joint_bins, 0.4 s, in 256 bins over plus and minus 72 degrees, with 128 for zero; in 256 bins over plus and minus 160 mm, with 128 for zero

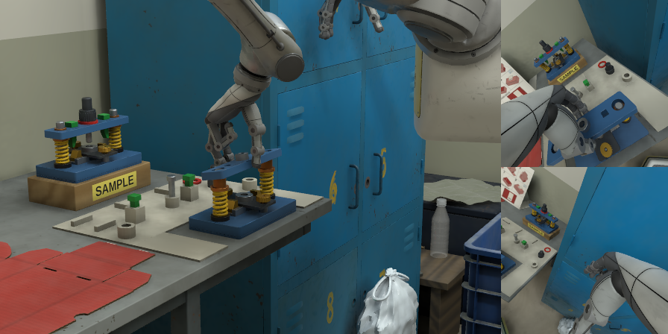R joints -30 74 70 131 -89 103 -141, 288 -456 312, -11 12 -99, 94 -31 -14, 104, tips 9 -10 133, 25 112 135, 7 113 135, -11 113 131. L joints 109 23 -113 129 52 -58 124, 437 -98 106, -20 6 -98, -92 33 21, 42, tips 14 -21 134, 27 -79 136, 7 -80 136, -11 -47 60. Torso joints 707. Camera 89 1317 466, 22 -94 -25, -97 -23 -1

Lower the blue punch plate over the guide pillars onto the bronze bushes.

128 128 128 128 128 128 128 255 128 128 128 128 128 128 128 128 128 128 128 128 126 127 126 131 116 121 136 67 128 128 128 128 128 128 128 128 128 128 128 128 128
